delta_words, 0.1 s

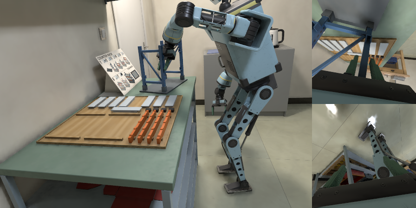R 490 817 1733, -17 83 -53, 76 -23 -61, 110. L 11 259 1283, -35 72 -60, 86 0 -51, 34. Base. Camera 1271, -4 36 93, 99 10 0

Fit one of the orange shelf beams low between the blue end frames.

R right 0 tipaway 0 L right 3 up 5 away 4 B500500500
